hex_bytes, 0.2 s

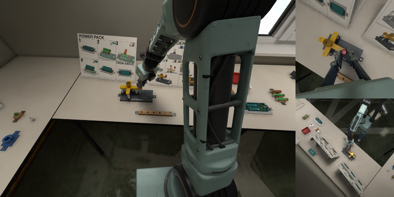R -39 513 549, -24 92 31, 79 0 62, 19. Base. Camera 1427, 0 76 65, 100 0 0

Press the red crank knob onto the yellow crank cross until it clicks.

800800800800800800FF2800800800
